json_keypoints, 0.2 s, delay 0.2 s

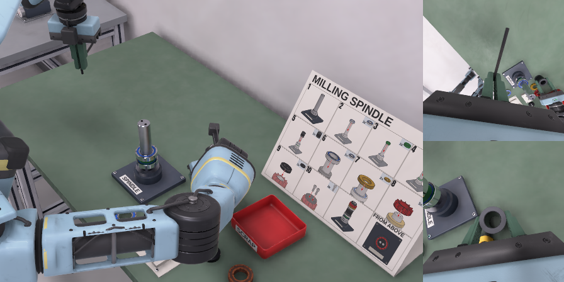R 639 -84 36, 17 62 -77, 97 -26 1, 49. L 496 216 272, 1 0 -100, 66 -75 1, 4. Base. Camera -9 -892 1006, 49 59 -64, 77 -64 1
{"right": {"points": [618.9, -158.2, 127.7, 606.0, -75.0, 35.4, 672.8, -92.9, 35.8]}, "left": {"points": [495.3, 216.7, 391.9, 504.0, 207.1, 271.9, 488.1, 225.5, 271.8]}, "base": [0.0, 0.0, 0.000]}

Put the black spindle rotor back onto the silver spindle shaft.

{"right": {"points": [618.2, -157.5, 162.2, 610.0, -75.7, 70.0, 667.2, -91.0, 70.3]}, "left": {"points": [495.2, 216.5, 392.0, 502.6, 208.5, 272.1, 489.4, 223.6, 271.9]}}
